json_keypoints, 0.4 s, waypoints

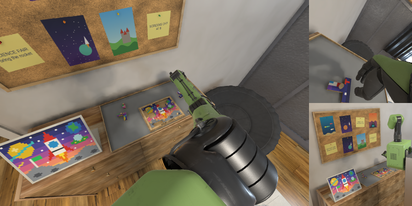R 422 -623 65, -3 -2 -100, -37 -93 3, 17, tips 14 31 124, 24 63 126, 7 63 125, -10 40 66. Base. Head -40 52. Camera 108 -48 713, 47 -39 -79, -64 -77 0
{"arm": {"points": [425.5, -620.3, 184.7, 429.3, -605.5, 64.3, 415.5, -639.7, 65.3], "thumb": [14.4, 31.0, 123.9], "index": [23.8, 62.9, 125.5], "middle": [6.6, 62.8, 124.8], "ring": [-9.9, 39.7, 65.5]}, "base": [0.0, 0.0, 0.000], "head": [-0.696, 0.908]}

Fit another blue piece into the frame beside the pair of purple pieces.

{"arm": {"points": [425.4, -621.3, 185.1, 429.5, -606.4, 64.7, 415.7, -640.6, 65.7], "thumb": [14.5, 31.3, 123.9], "middle": [6.6, 62.5, 124.8], "ring": [-9.9, 39.7, 65.1]}, "base": [0.0, 0.0, -0.141], "head": [-0.693, 0.907]}
